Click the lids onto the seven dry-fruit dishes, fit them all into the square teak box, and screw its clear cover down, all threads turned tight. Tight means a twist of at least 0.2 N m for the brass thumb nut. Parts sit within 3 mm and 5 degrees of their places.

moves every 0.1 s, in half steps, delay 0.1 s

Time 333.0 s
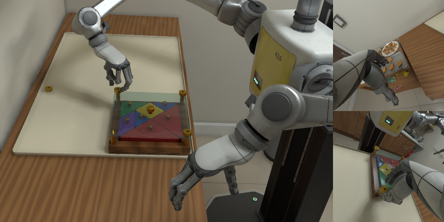C535 R468675534501600499590499456034t514525634i526576635m507576635r489544571e495602608 L527644385500600500597500524103t509510633i525388635m506387635r489387631e639583373

R502498500502392500500
R502498500504390501500
R502498500504392503500
R502498500502392502500e492472436
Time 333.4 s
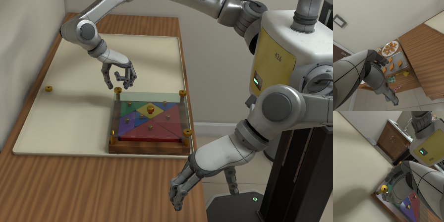C535 R468675534501600499593499535034t514525634i526576635m507576635r489544571e489602591 L527644385500600500597500524103t509510633i525388635m506387635r489387631e640584373

R502498502502392502500e503446442
R502498502504392503500
R502498502504392503500
R501498504502392500500e513462494
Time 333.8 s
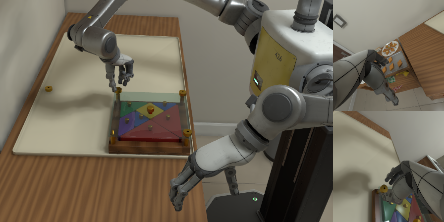C535 R468675534501600500539499592034t514525634i526576635m507576635r489544571e489593580 L527644385500600500597500524103t509510633i525388635m506387635r489387631e640583373

R501498504500392500500
R502498502500392502500
R502498502500392502500
R502498502500392502500
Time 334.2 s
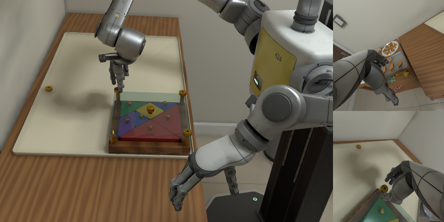C535 R468675534500600501459499591034t514525634i526576635m507576635r489544571e493585583 L527644385500600500597500524103t509510633i525388635m506387635r489387631e639584373

R502498502500392502500
R502498502500394500500
R502498502498394500500
R501498504498392500500
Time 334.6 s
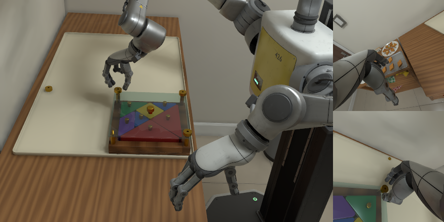C535 R468675534500600501405499532034t514525634i526576635m507576635r489544571e499581598 L527644385500600500597500524103t509510633i525388635m506387635r489387631e639584373

R501498504498392500500e552512604
R502498502496404499500
R502498502496422499500m500499500
R500508502496450501500t500503500i500497500m500496500e519512533
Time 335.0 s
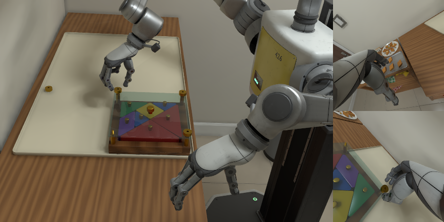C535 R468675534500600501409500458034t514525634i526576635m507576635r489544571e509583618 L527644385500600500597500524103t509510633i525388635m506387635r489387631e639584373

R500522502496480501500t501504500i500496500m500495500
R502520502t501504500i500496500m500495500
R502510502498500498500t501504500i500496500m500495500
Ri500496500m500496500
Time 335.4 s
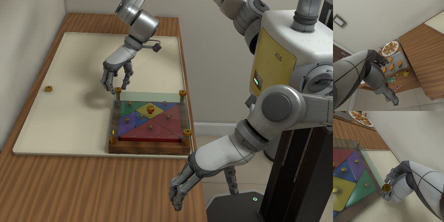C535 R468678534499600500417499444026t515529634i526572635m507571635r489544571e510586622 L527644385500600500597500524103t509510633i525388635m506387635r489387631e639584373

Rt500503500i500496500
Rt500499500i500501500
Rt501516495i499493498m500491496r500500498
R502500500500518500500t503530488i498486495m499484492r500500497
R502498500500544500500t504534486i498484495m499482492r500500497
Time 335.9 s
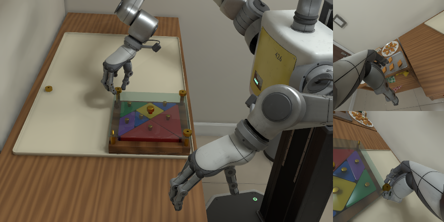C535 R468678534500600500417499444021t515532634i526569635m507568636r489544571e510586622 L527644385500600500597500524103t509510633i525388635m506387635r489387631e639584373

R502498500500570500500t503531487i498486495r500500497
R502498500500594502500t503529489i497488496m500484493r500500497e452492421
R502498500502606502500t502526490i497489496m500485494r500500497
R500498498502608500500t502522492i497490497m500488495r500500497
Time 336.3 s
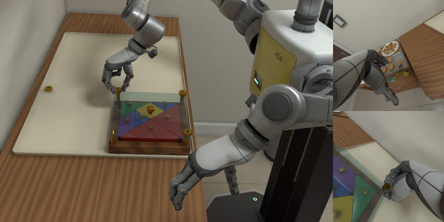C535 R468679535500600499400500491016t516534633i526567635m506567635r489544567e504585613 L527644385500600500597500524103t509510633i525388635m506387635r489387631e639583373

R500498500502608500500t501519494i498492498m499490496r500501497e454506395
R502498500502610500500t501516495i499494498m499491496r500501497
R502498500502610500500t500514496i499495498m500492497r500501497
R502498502502608498500t500512497i499496499m500493498
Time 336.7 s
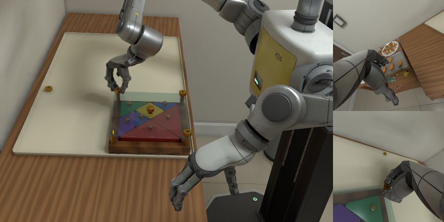C535 R468678534499600500425500566017t516533633i526567635m506567635r489545563e494586592 L527644385500600500597500524103t509510633i525388635m506387635r489387631e639584373

R502498502502608498500t500511497i499496499m500493497r500501498e476534447
R502500502500608500500t500514496i499495499e483522453
R502500502500608500500t500513496r500502499e490514464
R502498502500606500500t500513496
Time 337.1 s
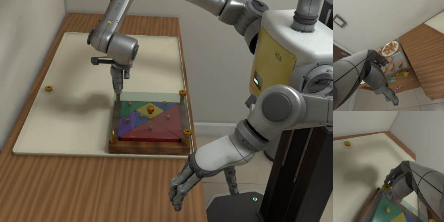C535 R468679534500600501498499600018t516533634i526567635m506567635r489546561e490592581 L527644385500600500597500524103t509510633i525388635m506387635r489387631e639583373

R502498502500606500500t500514496
R502498502500606500500t500514496i498494498m500492497
R504500503498608500500t500515496e496534534
R504498503498606500500t500514496
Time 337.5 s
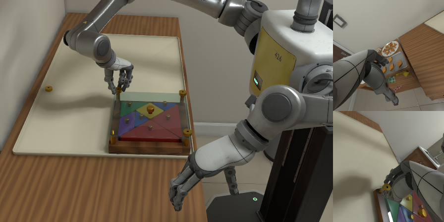C535 R468679534500600501571499570018t516533634i526567635m506567635r489547560e488599582 L527644385500600500597500524103t509510633i525388635m506387635r489387631e640583373

R504498503498606500500t500515496
R504500503498608500500t500515495m500493497
R504498503498606502500t500515496i499495498
R504498503498606502500t500515495
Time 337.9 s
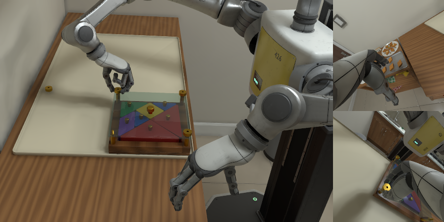C535 R468679534501600501600499496018t516532634i525567635m506567635r489547560e490603595 L527644385500600500597500524103t509510633i525388635m506387635r489387631e640583373

R504500503498608500500t500515495
R504498503498608500500t500516495
R504498503498606502500t500518495i499494498m500492497
R504498501498606502500t500520494i499492498m500490496
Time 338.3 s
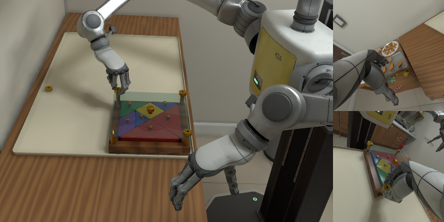C535 R468679535501600501565500424018t516533633i525567634m506567635r489547560e498603614 L527644385500600500597500524103t509510633i525388635m506387635r489387631e640583373

R504498501498596502500t500521493e548466552
R504498501497578504500t500519494
R504498501497550504500t500509498i499496499m500495499
R504496499500520502500t500499500i499500500m499500500
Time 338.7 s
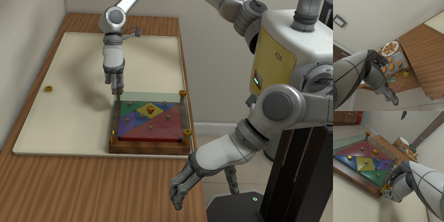C535 R467679535501600499499499400017t516533634i526567635m506567635r489547560e508596626 L527644385500600500597500524103t509510633i525388635m506387635r489387631e639583373

Ri500501500m500501500
Rt500499500
Ri500501500m501501500
Rt500499500i500502500m500502500
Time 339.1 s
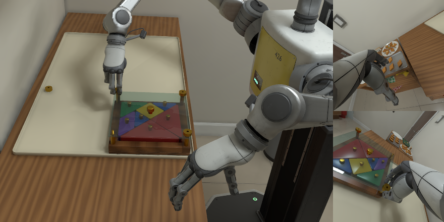C535 R468678534500600499490499400021t515530634i526568635m506569636r489547560e510594626 L527644385500600500597500524103t509510633i525388635m506387635r489387631e639583373

Rt499496500i500506500m500506500r500499501
Rt499494500i500506500m500508499r500498505
Rt499496500i500505500m500506499r500497507
Rr500497507
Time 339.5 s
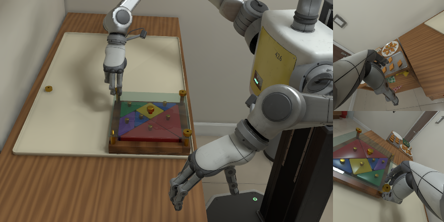C535 R468678534500600499491499400032t515526634i526574635m506575635r489545563e510594626 L527644385500600500597500524103t509510633i525388635m506387635r489387631e639583373

R502490502i500502500m501500500r500499506
R502478502
R504476503500486500500r500500503
R504486501500462500500
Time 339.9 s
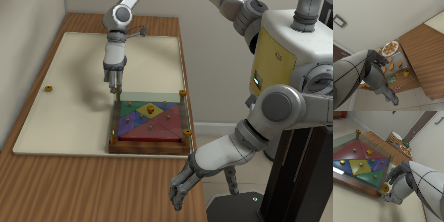C535 R468676535500600499492499400035t514525634i526576635m507576635r489544570e510593626 L527644385500600500597500524103t509510633i525388635m506387635r489387631e639583373

R500496500500436500500
R500500500500414500500
R500500500500402500500
R502498500500398500500
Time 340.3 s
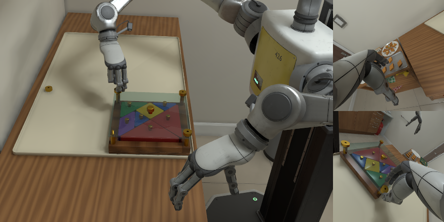C535 R468675535500600499544499410035t514525634i526576635m507576635r489543571e505599622 L527644385500600500597500524103t509510633i525388635m506387635r489387631e639583373

R502498500500398498500e447516414
R502498500502398498500
R502498498502398500500
R502498498502398500500
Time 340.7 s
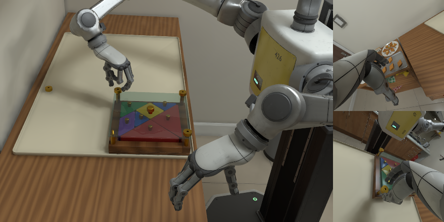C535 R468675535501600499594499466035t514525634i526576635m507576635r489543571e494603606 L527644385500600500597500524103t509510633i525388635m506387635r489387631e639583373

R502498500502396500500e474490413
R502498502504398503500
R502498500504398503500
R502498500502398502500e496468440
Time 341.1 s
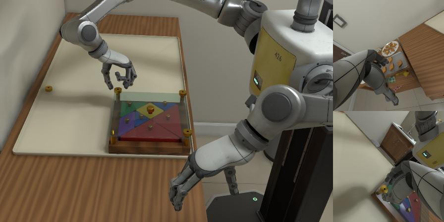C535 R468675535501600499591499542035t514525634i526576635m507576635r489543571e489601590 L527644385500600500597500524103t509510633i525388635m506387635r489387631e639583373

R502498502502398502500e504450448
R501496504502396502500
R502498502502396500500
R500498502502398502500e511462492
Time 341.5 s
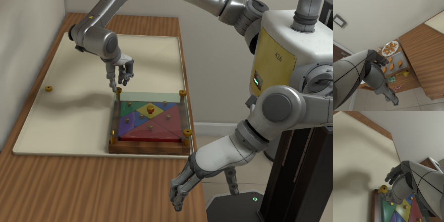C535 R468675534501600500536500593035t514525634i526576635m507576635r489543571e489593581 L527644385500600500597500524103t509510633i525388635m506387635r489387631e640583373

R499498504502398502500
R502498502500398502500
R502498502500398502500
R502496502500398502500
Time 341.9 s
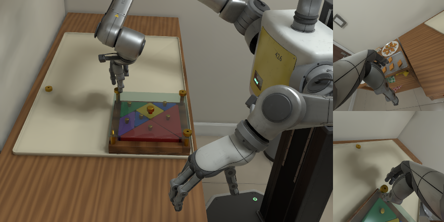C535 R468675534500600500460500592035t514525634i526576635m507576635r489543571e492585583 L527644385500600500597500524103t509510633i525388635m506387635r489387631e639583373

R502498502500398500500
R502498502500400500500
R502498502498400500500
R501498504498398500500
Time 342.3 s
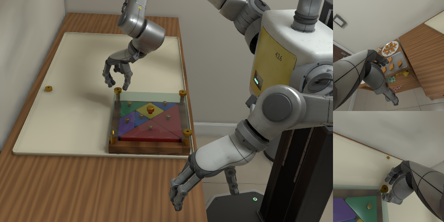C535 R468675534500600501407499537035t514525634i526576635m507576635r489543571e498581597 L527644385500600500597500524103t509510633i525388635m506387635r489387631e639583373

R503498505498398502500
R503498505498400500500e550512589
R501500504498408500500
R500498502496424499500
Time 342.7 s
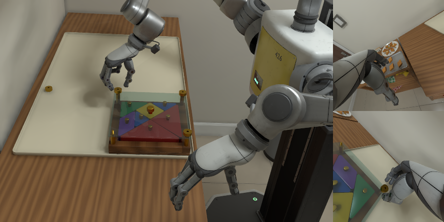C535 R468675535499600502407500463035t514525634i526576635m507576635r489543571e508583617 L527644385500600500597500524103t509510633i525388635m506387635r489387631e639583373

R500506502496450499500t501503500i500498500m500497500
R498520502496478499500t501505500i500494500m500496500
R500522502m500496500
Rt501504500m500496500
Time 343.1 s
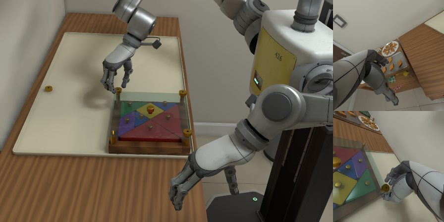C535 R468678535499600500424499435028t515529634i526573635m507573635r489543571e511586624 L527644385500600500597500524103t509510633i525388635m506387635r489387631e639584373

Rt501503500i500496500m500496500
R502498500t501503500m500496500
Rt500499500i500501500m499500500
Rt501515496i498494498m499493497r500500498
R502500502500514500500t503529489i498487496m499487494r500500497e494492489
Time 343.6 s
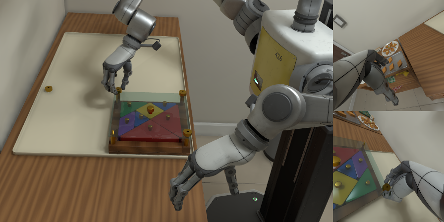C535 R468678535499600500423499436022t515531634i526569635m507570635r489543571e511587624 L527644385500600500597500524103t509510633i525388635m506387635r489387631e639584373

R504500503500538500500t504534485i498484494m499484493r500500497
R502500500500564500500t503531487i498485495m500486494r500500497
R500498500500586500500t502529488m500485494r500500497
R500498500500598500500t502526490m500487495r500500497e451492415
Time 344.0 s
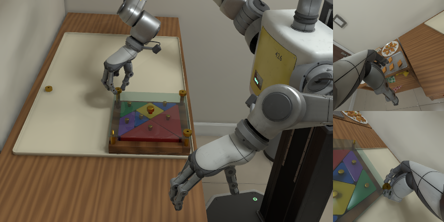C535 R468679535500600500409500459016t516535633i527568635m506568634r489543568e508586620 L527644385500600500597500524103t509510633i525388635m506387635r489387631e639583373

R500498498502602500500t502524491i497487496m500489496r500500497
R500498500502604500500t501520493i497490497m500491497r500501497
R500498500502602500500t501517494i498492497m500493497r500501497
R500500502502602500500t500515496i498493498m500494498r500501497e462514409
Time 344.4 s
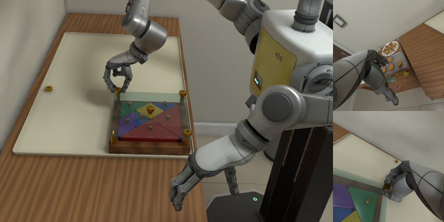C535 R468678534500600499405500532017t516534634i526567635m507567635r489544564e498585602 L527644385500600500597500524103t509510633i525388635m506387635r489387631e639583373

R502500502502602500500t500512496i499494498m500495498r500501498
R502498502502602500500t500512497m500496499
R502500502502602498500t500512496r500502499
R502500502500602498500t500514496i498494498m500495498e483524455
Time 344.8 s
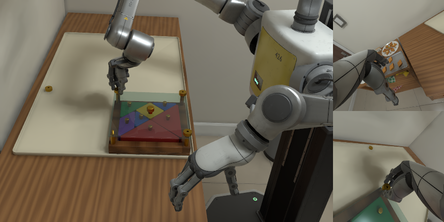C535 R468678534499600500454499589018t516533634i526567635m507568635r489545561e492589586 L527644385500600500597500524103t509510633i525388635m506387635r489387631e639583373

R502500502500602500500t500514496e490512462
R503500505500600500500t500516495i498493498m500494497
R503498505500600500500t500517495i498492498
R503500505500602498500t500518495e492534511
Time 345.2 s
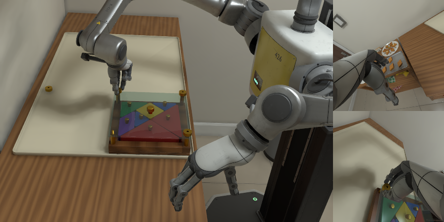C535 R468679534500600501529499596018t516533634i526568635m507567635r489547560e489594580 L527644385500600500597500524103t509510633i525388635m506387635r489387631e640583373

R504500503498600500500t500518494
R504500503498600500500t500518494
R504500503498602500500t500517494
R504500503498602500500t500516495m500495499
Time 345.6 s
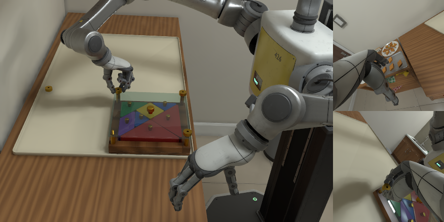C535 R468679534500600501587499549017t516533634i526567635m507567634r489547560e488600585 L527644385500600500597500524103t509510633i525388635m506387635r489387631e640583373

R504500503498600500500t500516495
R504500503498600500500t500516495m500495498
R504500503496600501500t500516495i499493498
R504500503496602501500t499515495
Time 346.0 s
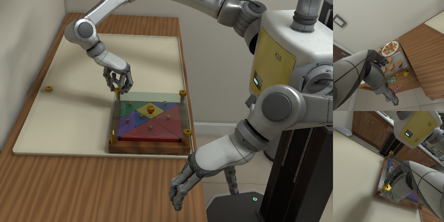C535 R468679535501600501597499474018t516533634i526567635m507567635r489547560e491604600 L527644385500600500597500524103t509510633i525388635m506387635r489387631e640583373

R504500503498602502500t499516496
R504500503498602502500t499516495
R504500501498600502500t499517495e551476569
R504500501498592502500t499516495
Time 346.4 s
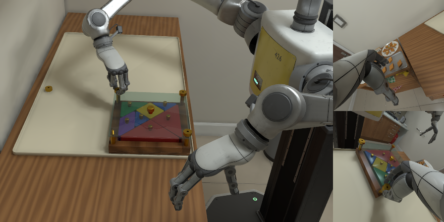C535 R468679535501600501551500414017t516533634i526567635m507567634r489547560e501602618 L527644385500600500597500524103t509510633i525388635m506387635r489387631e640583373

R504500501498576502500t499516495m500496499
R504498501496550501500t499508498i499497499m500498499
R502498500498522502500t500499500i500499500m500499500
R502498500i500501500m500500499
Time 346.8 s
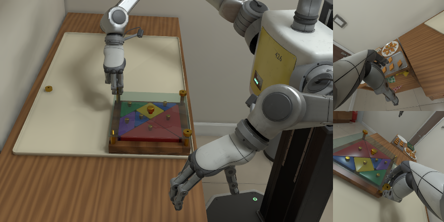C535 R468679535501600499498499400018t516533634i526567635m506567635r489547560e509596626 L527644385500600500597500524103t509510633i525388635m506387635r489387631e639584373

Rt500499500m500501500
Ri500501500
Rt500499500i500501500m500502500
Rt499496500i500506500m500505500
Rt499493500i499509500m500508500r500498505
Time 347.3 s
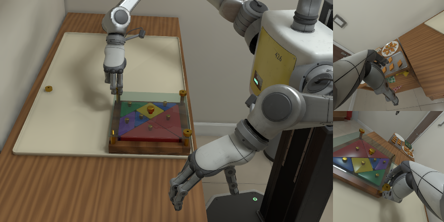C535 R468679535500600499495499400022t515530634i526569635m506570634r489547560e509596626 L527644385500600500597500524103t509510633i525388635m506387635r489387631e639584373

Rt499495500i499507500m500506501r500497507
Ri500503500r500497507
R504490501r500499506
R504478501
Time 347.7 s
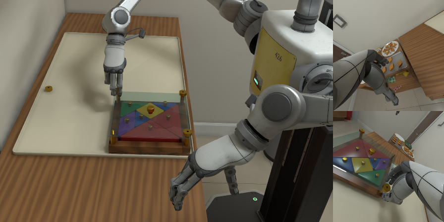C535 R468678535500600499495499400035t514525634i526577635m506577635r489543568e509596626 L527644385500600500597500524103t509510633i525388635m506387635r489387631e639584373

R504476501500486500500r500500503
R502486500500460500500
R500496502500434500500
R500500502500412500500
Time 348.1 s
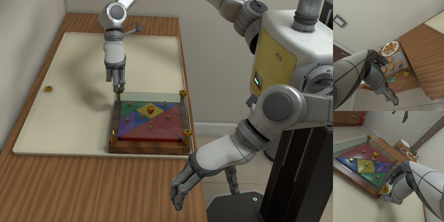C535 R468675535500600499516499401035t514525634i526577635m506577635r489543571e508596626 L527644385500600500597500524103t509510633i525388635m506387635r489387631e639584373

R500500500500400500500e445524430
R502498498500396500500
R502496498500396500500
R502498500502396500500
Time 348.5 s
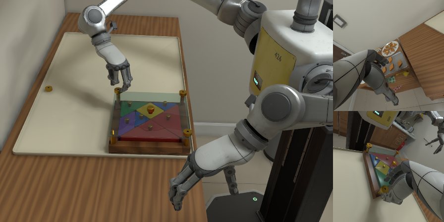C535 R468675535500600498579499439035t514525634i526577635m506576635r489543571e498602613 L527644385500600500597500524103t509510633i525388635m506387635r489387631e639584373

R502498500504396501500
R502498500504396501500e469492408
R502500500502396500500
R502498500502396500500
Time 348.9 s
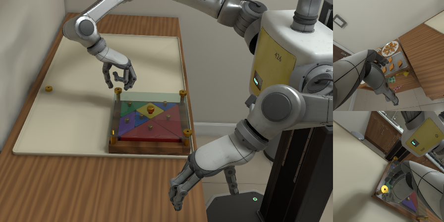C535 R468675535501600499599499512035t514525634i526577635m506576635r489543571e490602595 L527644385500600500597500524103t509510633i525388635m506387635r489387631e639584373

R502498500504396503500e490478436
R500498500504396503500e501452441
R502498502502396502500
R502496502502396500500e509456471
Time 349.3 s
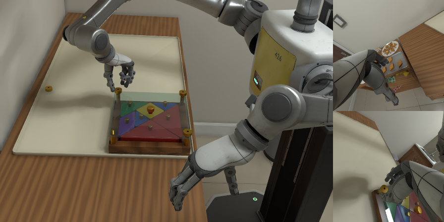C535 R468675534501600500561499579035t514525634i526577635m506576635r489543571e489596583 L527644385500600500597500524103t509510633i525388635m506387635r489387631e640583373

R499498504502396502500
R499498504502394502500
R502498502500394502500
R502498502500396502500e519466530
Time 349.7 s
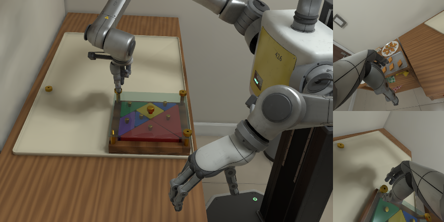C535 R468675535500600501486499599035t514525634i526577635m506576635r489543571e491588581 L527644385500600500597500524103t509510633i525388635m506387635r489387631e639583373

R502498502500398500500
R502498502500396500500e524484565
R502498502500396502500
R501498504498398502500
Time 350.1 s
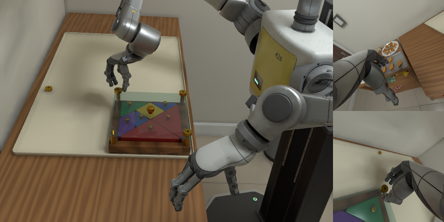C535 R468675534500600501420499560035t514525634i526577635m506576635r489543571e496582591 L527644385500600500597500524103t509510633i525388635m506387635r489387631e639583373

R502496502498398500500
R502498502498396500500
R502498502498398500500e549514595
R503500505496402499500
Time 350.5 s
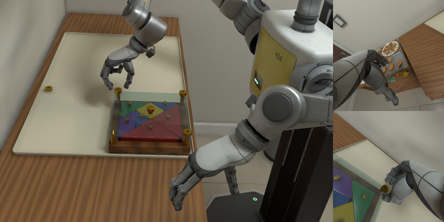C535 R468675534500600502401500486035t514525634i526577635m506576635r489543571e504583611 L527644385500600500597500524103t509510633i525388635m506387635r489387631e639583373

R502498502496410499500e538514563
R502498502496424499500
R498502502496444499500t500503500i499498500m500497500
R498516502496472499500t501505500i499494500m500495500
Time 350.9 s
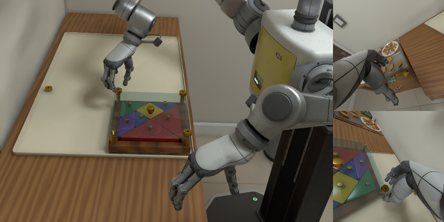C535 R469675535499600501428500430035t514525634i526577635m506576635r489543571e512585624 L527644385500600500597500524103t509510633i525388635m506387635r489387631e639583373

R500522502i500496500m500495500
R500514502t501504500i500496500m500495500
Rt501504500i500496500m500495500
Ri500496500
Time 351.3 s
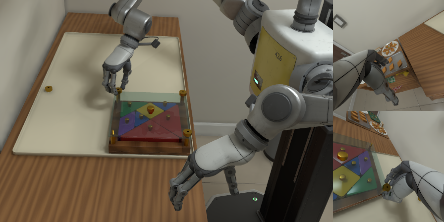C535 R468679535499600500434500425024t515530634i526571635m506570635r489543571e512589626 L527644385500600500597500524103t509510633i525388635m506387635r489387631e639583373

Rt500501500i500499500m500499500
Rt500509498i499497499m500495498r500500499
R504500501500508500500t502520493i499491497m500489495r500500497
R504500501500530500500t502526491i498488496m500486494
R504500501500554500500t502523491r500500497
